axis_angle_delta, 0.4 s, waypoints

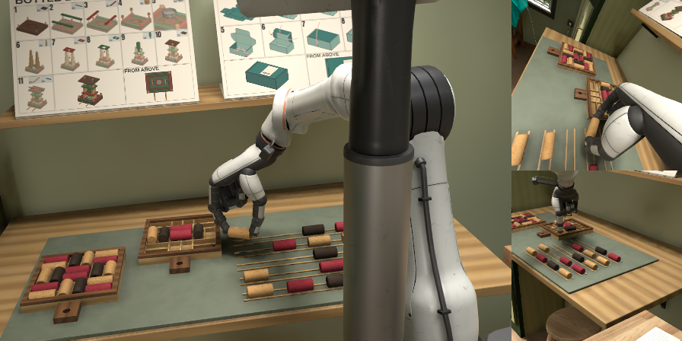R 619 127 92, -6 -1 -100, 62 78 -4, 28, tips 21 32 176, 22 100 178, 9 63 90, -14 60 80, -31 59 72. Base. Camera -401 340 629, 90 -23 -36, -27 -96 -6

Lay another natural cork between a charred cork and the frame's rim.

position: 3.5 1.4 0.2; rotation: -0.08 0.03 -1.00 17.9; gripper: 1.3; thumb: 0.1 1.4 -0.3; index: 0.2 -1.3 -0.3; middle: 0.0 0.0 0.0; ring: 0.0 0.1 0.0; little: 0.1 0.0 0.0
base: 0.0 0.0 0.0
